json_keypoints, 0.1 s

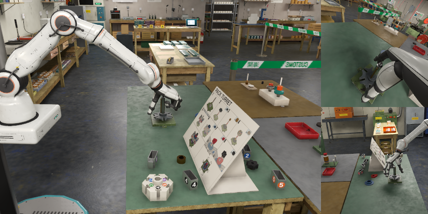R 727 248 934, -14 25 -96, 86 50 1, 136, tips 22 -14 176, 33 146 178, 9 146 178, -14 57 94, -30 55 85. Base. Camera 739 -1070 1489, -2 92 -38, 100 3 1
{"arm": {"points": [743.5, 218.1, 1048.7, 659.4, 208.6, 933.2, 794.5, 287.2, 934.1], "thumb": [21.5, -14.4, 175.6], "index": [33.2, 145.6, 178.1], "middle": [8.9, 146.2, 178.5], "ring": [-14.2, 56.9, 94.2], "little": [-30.0, 55.1, 84.8]}, "base": [0.0, 0.0, 0.000]}

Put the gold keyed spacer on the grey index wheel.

{"arm": {"points": [743.5, 218.0, 1049.2, 659.3, 208.4, 933.7, 794.4, 287.0, 934.5], "thumb": [21.3, -13.5, 175.8], "index": [33.6, 146.4, 177.6], "middle": [9.2, 146.9, 178.0], "ring": [-14.3, 57.0, 93.3], "little": [-29.6, 55.0, 84.9]}}
